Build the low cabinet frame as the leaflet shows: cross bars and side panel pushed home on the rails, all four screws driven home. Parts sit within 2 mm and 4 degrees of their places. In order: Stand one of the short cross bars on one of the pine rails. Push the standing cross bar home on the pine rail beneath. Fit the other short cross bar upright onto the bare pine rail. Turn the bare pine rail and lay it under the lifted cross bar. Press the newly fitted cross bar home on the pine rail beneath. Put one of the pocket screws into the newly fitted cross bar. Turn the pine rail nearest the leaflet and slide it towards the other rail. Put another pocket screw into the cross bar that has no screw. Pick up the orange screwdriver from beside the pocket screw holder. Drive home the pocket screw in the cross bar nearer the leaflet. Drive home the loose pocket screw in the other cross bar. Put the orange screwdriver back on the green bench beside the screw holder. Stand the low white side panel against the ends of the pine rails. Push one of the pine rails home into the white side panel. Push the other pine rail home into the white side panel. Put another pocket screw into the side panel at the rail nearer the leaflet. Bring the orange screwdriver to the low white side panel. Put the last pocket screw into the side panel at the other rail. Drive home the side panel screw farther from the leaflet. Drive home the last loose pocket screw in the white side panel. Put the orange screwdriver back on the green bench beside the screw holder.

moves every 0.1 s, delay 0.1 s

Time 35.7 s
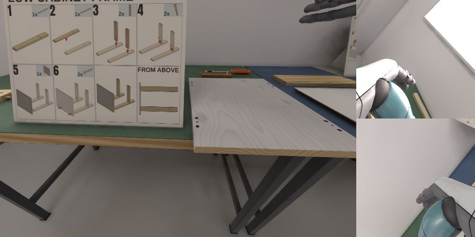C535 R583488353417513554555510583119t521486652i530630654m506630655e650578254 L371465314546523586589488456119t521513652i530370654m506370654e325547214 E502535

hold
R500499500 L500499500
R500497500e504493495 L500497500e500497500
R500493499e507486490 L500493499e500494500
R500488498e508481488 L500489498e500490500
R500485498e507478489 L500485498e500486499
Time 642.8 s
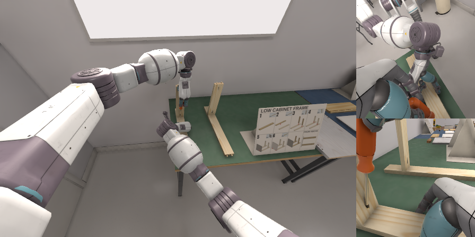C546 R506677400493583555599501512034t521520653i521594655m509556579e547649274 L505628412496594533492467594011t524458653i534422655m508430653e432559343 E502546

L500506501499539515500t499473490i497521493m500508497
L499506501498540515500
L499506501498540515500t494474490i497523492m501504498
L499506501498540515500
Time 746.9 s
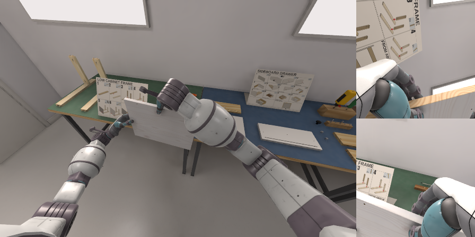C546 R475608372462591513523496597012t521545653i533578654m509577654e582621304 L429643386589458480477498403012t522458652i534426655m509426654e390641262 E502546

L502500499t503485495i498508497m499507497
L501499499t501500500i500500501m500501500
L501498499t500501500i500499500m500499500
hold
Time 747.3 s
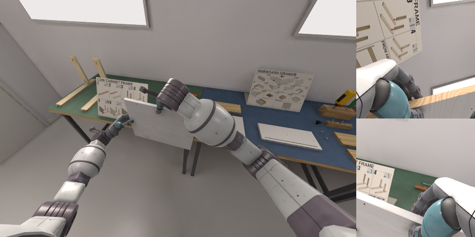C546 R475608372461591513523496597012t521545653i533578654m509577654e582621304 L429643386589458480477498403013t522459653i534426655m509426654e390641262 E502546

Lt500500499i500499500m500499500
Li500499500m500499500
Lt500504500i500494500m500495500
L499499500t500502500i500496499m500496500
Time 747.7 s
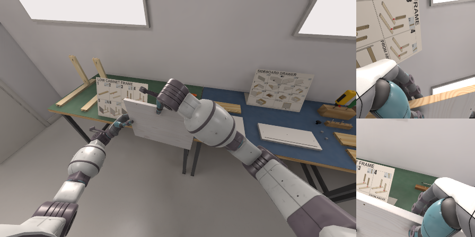C546 R475608372461591513523496597012t521545653i533578654m509577654e582621304 L429643386589458480477498403017t522462652i535424655m509424654e390641262 E502546

L489498502t500505500i500494499m500494500e504501505
L477497504501500501500t500507501i499493500m500493501e502498509
L466494501505499506500t500510500i499491500m500490500
R502495500 L461491496509498512500t500511500i499489500m500489500
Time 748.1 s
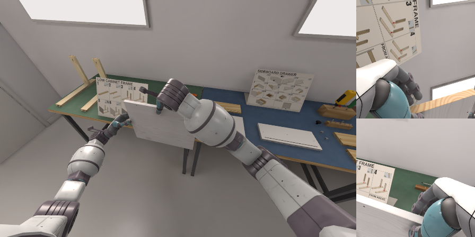C546 R475608371461591513523496597012t521545653i533578654m509577654e582621304 L425642386589459480477498403028t521466653i534418654m509418654e391641264 E502546

R506489498500497499500 L466489491512498517500t500511500i500489500m500489500
R513481497500493499500 L476489487513498519500t500511500i500489500m500489500
R523472496501488500500e527483503 L484488485514498519500t500511500i500489500m500489500
R530466496501485500500e535480502 L488488485515499519500t500512500i500489500m500488500
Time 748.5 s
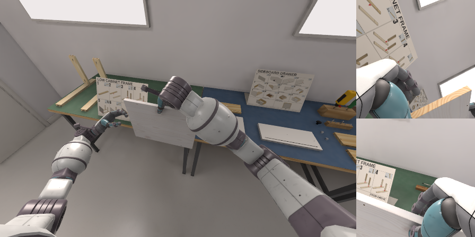C546 R477605371462592511519496598012t521545653i533578654m509577654e585620304 L412640384596481478479508403055t521479653i534405655m509404654e382636263 E502546

R534465496500484499500e536479500 L491489486515499519500t500512500i500489500m500488500
R532471496500484499500e535482497 L492489487515499518500i500491500
R530480496500484499500e535485492 L493490487515499517500i500495500
R530488496500484499500e535489489 L494490488516500517500
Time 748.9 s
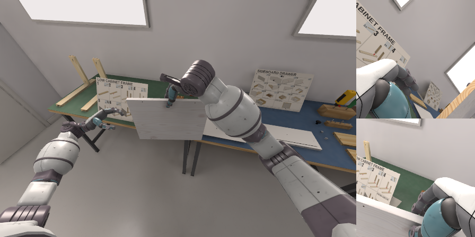C546 R488594370461592504498495600012t521545653i533578654m509577654e598613304 L408637379597511479477523405082t521493653i534391655m509390654e373632257 E502546

R531491496500484500500e534490486 L497488488516500518500
R532494496500484500500e533491485 L500489488516500518500
R531495496500484500500e531491485 L502490487516500517500
R531495496500484499500e529490485 L503490488517500516500
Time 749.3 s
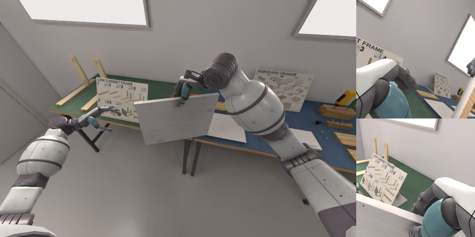C546 R500592368463593495475495597012t521545653i533578654m509578654e611609299 L406634374591539485470536412085t521495653i534389655m509389654e366628250 E502546

R530495496500484499500e527489486 L505491488517500516500
R530495496500485499500e524490487 L507491488517500516500
R530496496499485499500e522491488 L509493487516500516500
R530496496500484500500e520491489 L511493487517500516500
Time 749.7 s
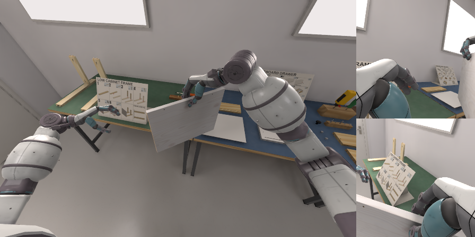C546 R512592366466593487455496589012t521545653i533578654m509578654e622605293 L407632370579561497460548422085t521495653i534389655m509389654e363627243 E502546

R530494496500484500500 L513492487518499516500
R529495496500485499500 L515494486518499515500e496500476
R525495496500487499500 L518494485517499515500e498500475
R519496497500490499500 L521496484517499515500
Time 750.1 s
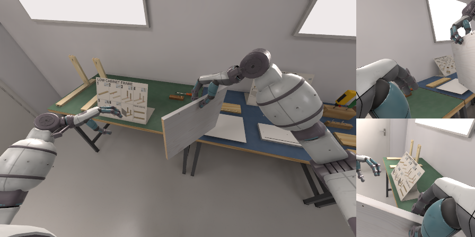C546 R524591363470594481437496577012t520545653i533578654m509578654e629602288 L412630365564576515449555434085t521495653i534389655m509389654e360626233 E502546

R510496498500494499500 L529498481517498516500
R504497499 L537500479514497516500
L545499478507496514500
L550498480500496512500
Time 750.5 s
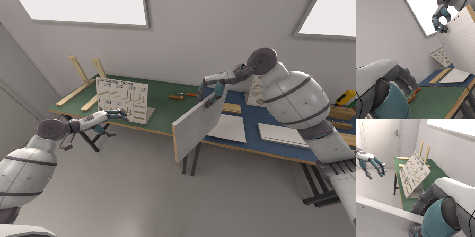C546 R529591363473594478429497571012t520545653i533578654m509578654e631600287 L422629360545583534438556445085t521495653i534389655m509389654e361627222 E502546

L546498485494498509500e494494511
L535498492491499506500
R500497501 L519499497
L506500499497500500500
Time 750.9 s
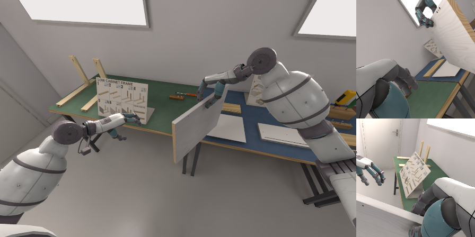C546 R529591363473594478429497571012t520545653i533578654m509578654e631600288 L439629354531590531433544440085t521495653i534389655m509389654e359625225 E502546

hold
L499498499
L500499499
hold
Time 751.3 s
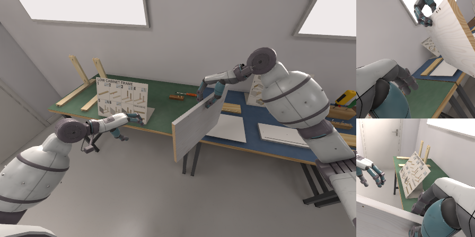C546 R529591363473594478429497571012t520545653i533578654m509578654e631600288 L441629353531591529433542439085t521495653i534389655m509389654e359625227 E502546

hold
L501500501
hold
hold
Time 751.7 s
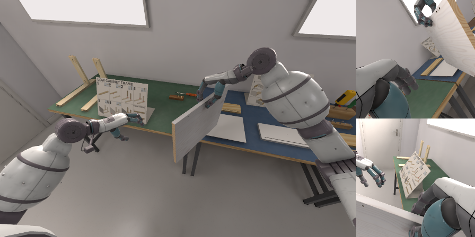C546 R529591363473594478429497571012t520545653i533578654m509578654e631600287 L441629353531591529433542439085t521495653i534389655m509389654e359625227 E502546

hold
Rt505526489i499487495
hold
B500501499
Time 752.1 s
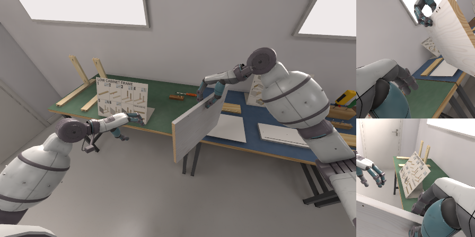C546 R529591363473594478429497571012t521545653i533578654m509578654e631600288 L441629354531591529433542439085t521495653i534389655m509389654e359625227 E502546

B500503499
B499506498
B499508498
R499496499500500500500 B499509497
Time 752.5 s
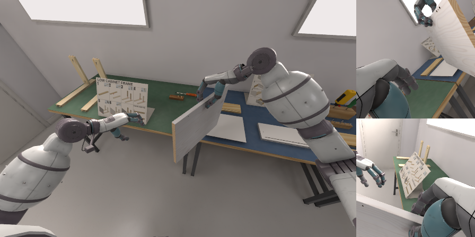C546 R529591363473594478430497571012t521545653i534578654m509577654e630600287 L441629354531591529433542439085t521495653i534389655m509389654e359625227 E502546

B499511496
B499513496
B498514495
B498516495
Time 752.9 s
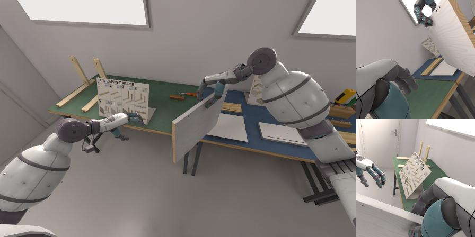C546 R529591363473594478430497571012t521545653i534578654m509577654e631600288 L441629354531591529433542439085t521495653i534389655m509389654e359625227 E502546

B498518494
B498520493
B498521492
B498523492
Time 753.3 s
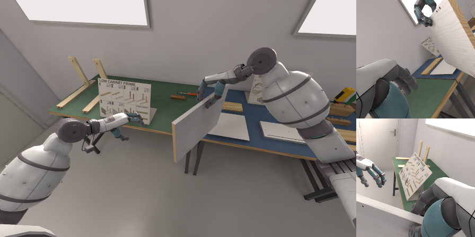C546 R529591363473594478430497571012t521545653i534578654m509577654e631600288 L441629354531591529433542439085t521495653i534389655m509389654e359625227 E502546

B498525492
B497526492
B497527491
B497529490
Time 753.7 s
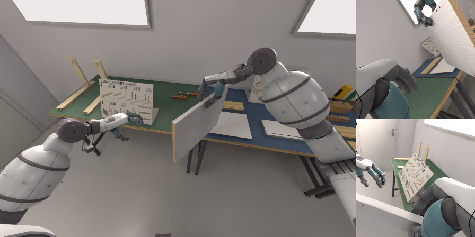C546 R529591363473594478430497571012t521545653i534578654m509577654e631600287 L441629354531591529433542439085t521495653i534389655m509389654e359625227 E502546

B497531489
B497532489
B496533489
B496534489
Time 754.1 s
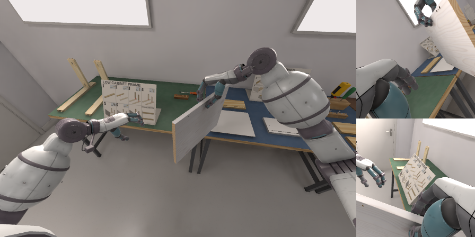C546 R529591363473594478430497571012t521545653i534578654m509577654e631600287 L441629354531591529433542439085t521495653i534389655m509389654e359625227 E502546

B496535488
B497537487
B497538487
B496539487
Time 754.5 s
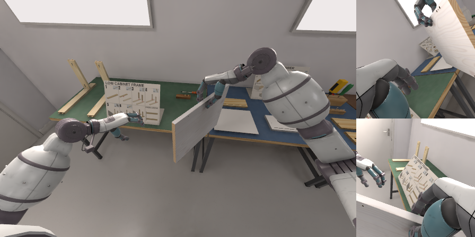C546 R529591363473594478430497571012t521545653i534578654m509577654e631600288 L441629354531591529433542439085t521495653i534389655m509389654e359625227 E502546

B496539487
B496540486
B496541486
B496542486
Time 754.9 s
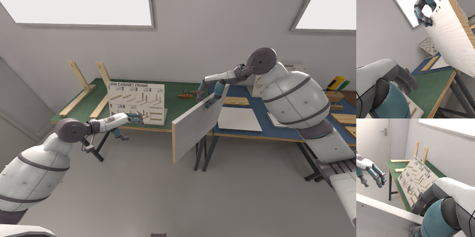C546 R529591363473594478430497571012t521545653i534578654m509577654e631600288 L441629354531591529433542439085t521495653i534389655m509389654e359625227 E502546

B496543486
B496543486
B495543485
B495544485
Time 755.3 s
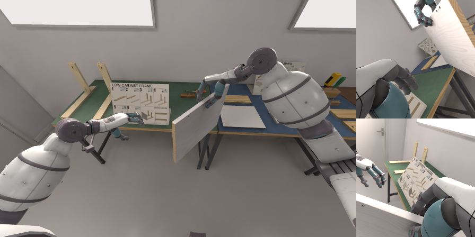C546 R529591363473594478430497571012t521545653i534578654m509577654e631600287 L441629354531591529433542439085t521495653i534389655m509389654e359625227 E502546

Rt506526490 B496544485
B496544485
B496544485
B496545485
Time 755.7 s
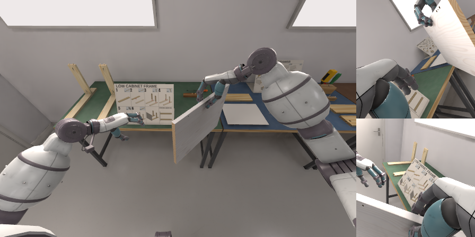C546 R529591363473594478429497571012t521545653i534578654m509577654e631600288 L441629354531591529433542439085t521495653i534389655m509389654e359625227 E502546

B496545485
B495545485
B495544485
B496544485
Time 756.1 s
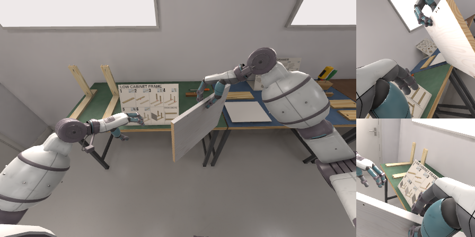C546 R529591363473594478430497571012t522545653i534578654m509577654e631600287 L441629354531591529433542439085t521495653i534389655m509389654e359625227 E502546

B496543485
B496543485
B496543486
B496543486
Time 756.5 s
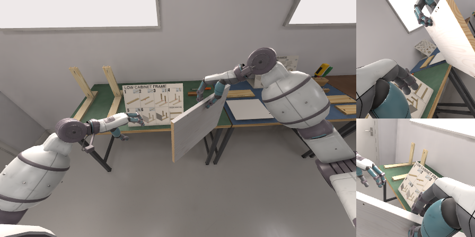C546 R529591363473594478430497571012t522545653i534578654m509577654e631600287 L441629354531591529433542439085t521495653i534389655m509389654e359625227 E502546

B496542486
B496541486
B496540486
B496539487
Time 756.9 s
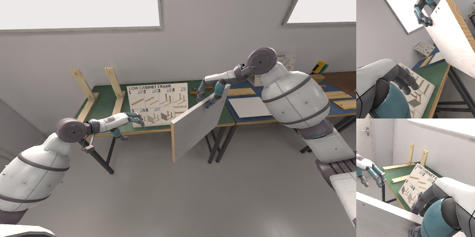C546 R529591363473594478430497571012t522545653i534578654m509577654e631600288 L441629354531591529433542439085t521495653i534389655m509389654e359625227 E502546

B496538487
B496537488
B496536488
B496535488
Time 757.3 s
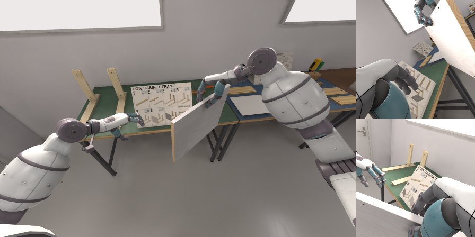C546 R529591363473594478430497571012t522545653i534578654m509577654e631600288 L441629354531591529433542439085t521495653i534389655m509389654e359625227 E502546

B497534488
B497532489
B497531490
B497530490
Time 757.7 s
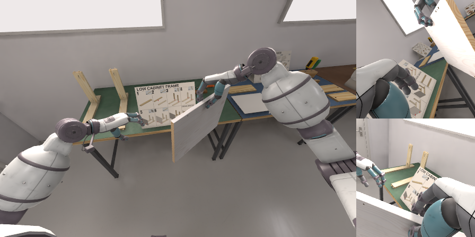C546 R529591363473594478430497571012t522545653i534578654m509577654e631600288 L441629354531591529433542439085t521495653i534389655m509389654e359625227 E502546

B497529490
B497527490
B497525491
B498524492
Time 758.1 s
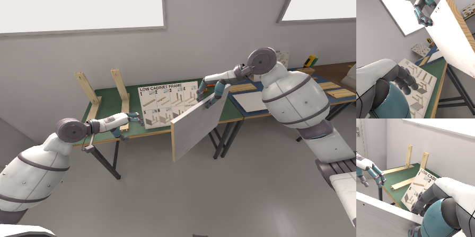C546 R529591363473594478430497571012t522545653i534578654m509577654e631600287 L441629354531591529433542439085t521495653i534389655m509389654e359625227 E502546

B498522493
B498521493
B498519494
B498518494
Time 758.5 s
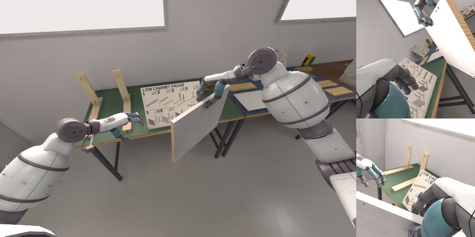C546 R529591363473594478430497571012t522545653i534578654m509577654e631600287 L441629354531591529433542439085t521495653i534389655m509389654e359625227 E502546

B498515495
B498514495
B499512496
B499510496
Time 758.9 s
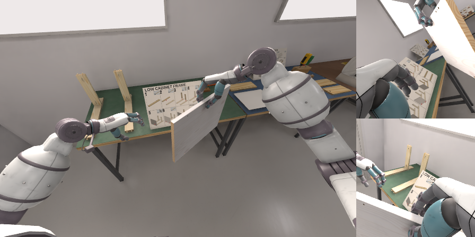C546 R529591363473594478429497571012t522545653i534578654m509577654e631600288 L441629354531591529433542439085t521495653i534389655m509389654e359625227 E502546

Rt504527490 B499508497
B499506498
B500505499
hold
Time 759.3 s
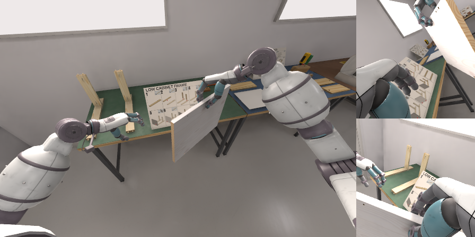C546 R529591363473594478430497571012t521545653i534578654m509577654e631600287 L441629354531591529433542439085t521495653i534389655m509389654e359625227 E502546

hold
B499501499
B499503499
B499505498
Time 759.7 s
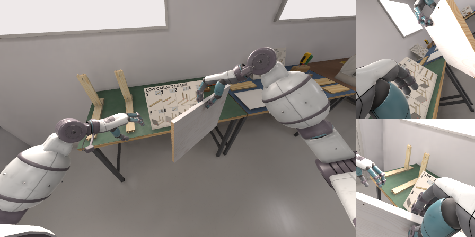C546 R529591363473594478429497571012t521545653i534578654m509577654e631600287 L441629354531591528433542439085t521495653i534389655m509389654e359625227 E502546

B500507498
B499509497
B499510497
B499512496
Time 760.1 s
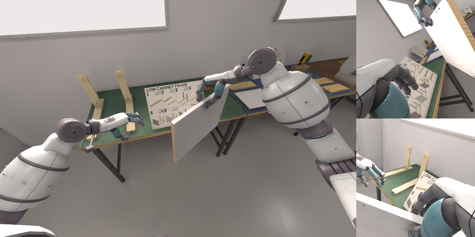C546 R529591363473594478430497571012t521545653i534578654m509577654e631600288 L441629354531591529433542439085t521495653i534389655m509389654e359625227 E502546

B499514495
B498515494
B498517494
B498519494
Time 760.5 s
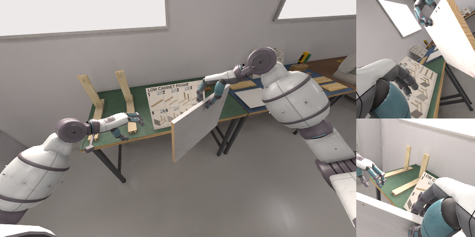C546 R529591363473594478430497571012t521545653i534578654m509577654e631600287 L441629354531591529433542439085t521495653i534389655m509389654e359625227 E502546

B498521494
B498522493
B498523492
B498525491
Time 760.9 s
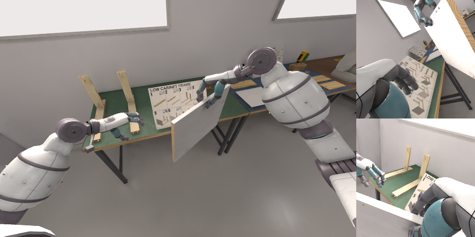C546 R529591363473594478430497571012t521545653i534578654m509577654e631600287 L441629354531591529433542439085t521495653i534389655m509389654e359625227 E502546

B497527491
B497528490
B497529490
B497531490
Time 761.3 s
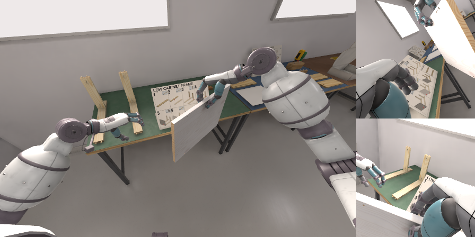C546 R529591363473594478430497571012t521545653i534578654m509577654e631600287 L441629354531591529433542439085t521495653i534389655m509389654e359625227 E502546

B497533490
B497534489
B497534488
B496535487
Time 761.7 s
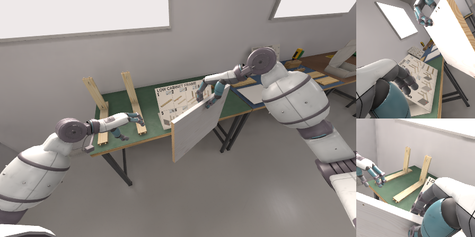C546 R529591363473594478430497571012t521545653i534577654m509577654e631600288 L441629354531591529433542439085t521495653i534389655m509389654e359625227 E502546

B496537487
B496538487
B497539487
B497540487
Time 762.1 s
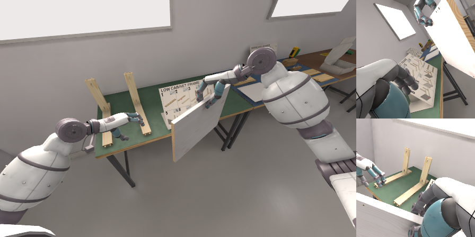C546 R529591363473594478430497571012t521545653i534578654m509577654e631600288 L441629354531591529433542439085t521495653i534389655m509389654e359625227 E502546

B496541487
B496541486
B496541486
B496542486
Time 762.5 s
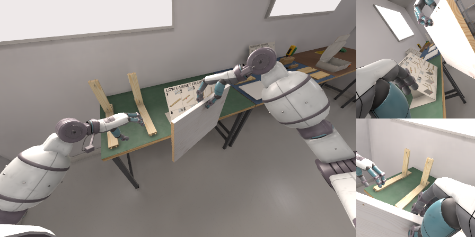C546 R529591363473594477430497571012t521545653i534577654m509577654e631600287 L441629354531591528433542439085t521495653i534389655m509389654e359625227 E502546

B496543486
B496544485
B496544485
B496544485
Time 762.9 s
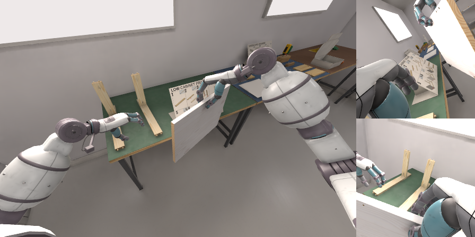C546 R529591363473594478430497571012t521545653i534577654m509577654e631600288 L441629354531591529433542439085t521495653i534389655m509389654e359625227 E502546

B496544485
B496545485
B496545485
B496545485
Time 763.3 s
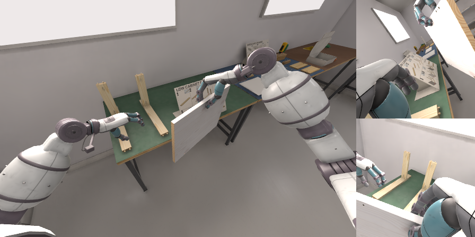C546 R529591363473594478430497571012t521545653i534578654m509577654e631600288 L441629354531591529433542439085t521495653i534389655m509389654e359625227 E502546

B496544485
B496544485
B496544485
B496544485
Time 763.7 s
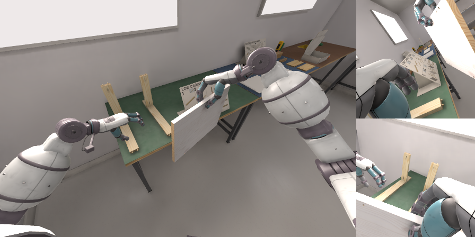C546 R529591363473594478430497571012t521545653i534577654m509577654e631600288 L441629354531591529433542439085t521495653i534389655m509389654e359625227 E502546

B496544485
B496543486
B496542486
B496542486
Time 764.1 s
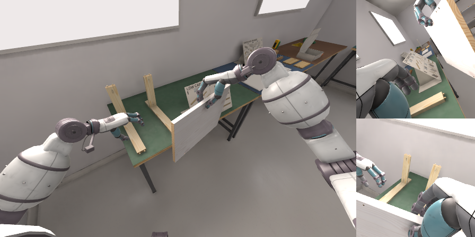C546 R529591363473594478430497571012t521545653i534578654m509577654e631600288 L441629354531591529433542439085t521495653i534389655m509389654e359625227 E502546

B496541486
B496541486
B496540486
B496539487
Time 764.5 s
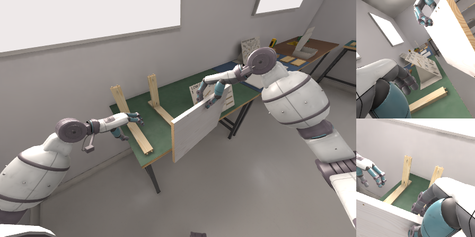C546 R529591363473594478430497571012t521545653i534578654m509577654e631600288 L441629354531591529433542439085t521495653i534389655m509389654e359625227 E502546

B496538487
B497537488
B497536488
B497535488
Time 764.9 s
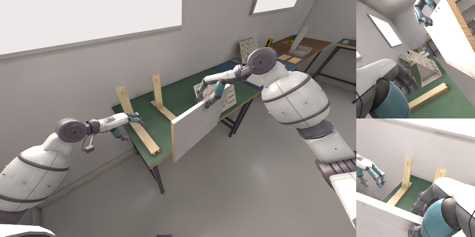C546 R529591363473594478430497571012t521545653i534577654m509577654e631600288 L441629354531591529433542439085t521495653i534389655m509389654e359625227 E502546

B497534488
B497532489
B497531490
B497530490
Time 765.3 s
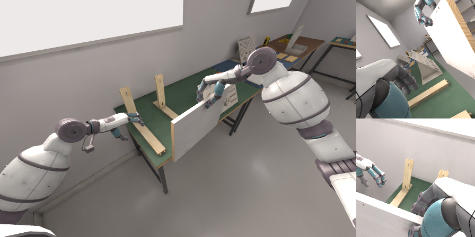C546 R529591363473594478430497571012t521545653i534578654m509577654e631600288 L441629354531591529433542439085t521495653i534389655m509389654e359625227 E502546

B497529490
B497527491
B497525492
B498524492
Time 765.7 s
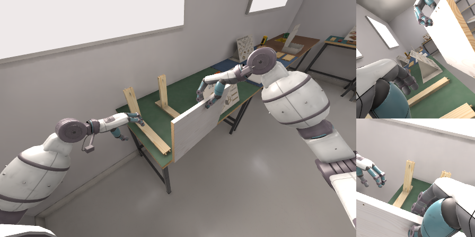C546 R529591363473594478429497571012t521545653i534578654m509577654e631600287 L441629354531591529433542439085t521495653i534389655m509389654e359625227 E502546

B498522492
B498521493
B498519494
B498518494
